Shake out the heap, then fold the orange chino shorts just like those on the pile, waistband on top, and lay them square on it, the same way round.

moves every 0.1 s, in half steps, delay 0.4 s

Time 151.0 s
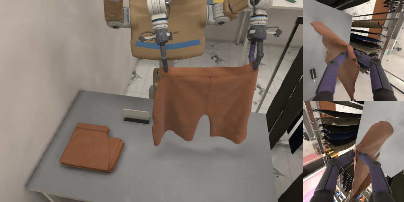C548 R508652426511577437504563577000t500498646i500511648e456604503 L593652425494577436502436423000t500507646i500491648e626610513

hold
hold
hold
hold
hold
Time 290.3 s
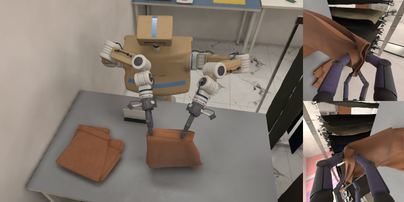C548 R492712392513553416509583555001t500475646i500493643e443676489 L524710386453552429491417445001t500526646i500508642e597686472

R484546474500498500500 L490548477500496500500
R484544474500498500500 L489546478
R485542477501496498500 L490544481500496500500
R485540481 L489540483500496500500e479518484
R485532485 L490534488
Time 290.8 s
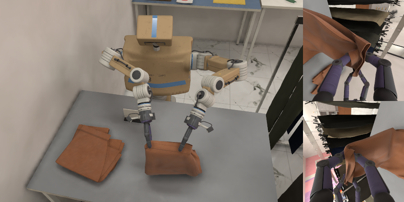C548 R490724384514553416509584554001t500475646i500493643e442682483 L522723378453552429490416446001t500526646i500508642e594692467

R488522489 L493524492500498500500
R493510496 L497510496
hold
R495498502500498500500
hold
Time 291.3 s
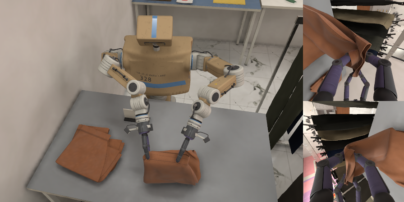C548 R487735378515554417508583555001t500475646i500493643e440689478 L520734373455552428492417445001t500526646i500508642e591697463

hold
hold
hold
hold
hold
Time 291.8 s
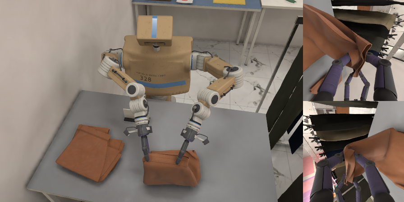C548 R487737377516554417508583556001t500475646i500493643e440690478 L519736372455552428492417445001t500526646i500508642e590698463

hold
R494502511503500499500 L499504511504498500500
R495510518507500499500 L499512520507498499500
R493518526512498499500 L499518529513498498500
R495524531515498497500 L499524536517498498500
R494528537518498496500 L499528540520498497500
R495530540520498497500 L500532543520496497500
R496532543522498498500 L499534545522496498500
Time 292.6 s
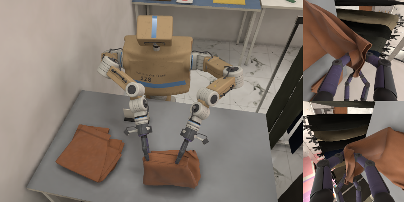C548 R487739379516557419508581558001t500475646i500493643e439690478 L519738375456555429492419442001t500526646i500508642e591698463

R496532543522498498500 L500536547522498498500
R496532543522498498500 L501534546522498496500
R496532543522498498500 L501534546522498496500
R498532544522498498500 L501532546522498498500
R497532546520500497500 L502534548522500498500
